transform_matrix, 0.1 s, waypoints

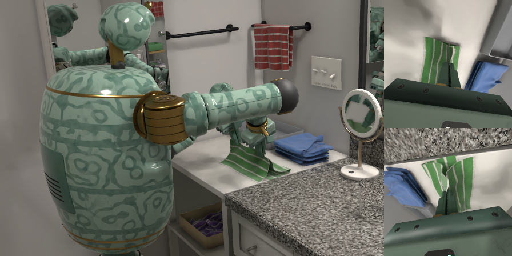R 570 0 944, 35 28 -89, -94 10 -34, 2. L 582 144 951, 34 9 -94, 94 -10 33, 2. Base. Camera -491 -1184 1508, 53 80 -28, 82 -57 -7
right matrix: 0.007 -0.937 0.350 0.570 -0.954 0.099 0.283 0.000 -0.300 -0.336 -0.893 0.944; gripper: 0.002
left matrix: 0.059 0.938 0.342 0.582 0.991 -0.096 0.093 0.144 0.120 0.333 -0.935 0.951; gripper: 0.002
base: 0.000 0.000 0.000

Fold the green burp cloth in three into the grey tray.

right matrix: 0.018 -0.909 0.415 0.569 -0.958 0.103 0.268 0.001 -0.287 -0.403 -0.869 0.962; gripper: 0.000
left matrix: 0.059 0.910 0.411 0.581 0.992 -0.100 0.079 0.145 0.113 0.403 -0.908 0.960; gripper: 0.005
base: 0.000 0.000 -0.001
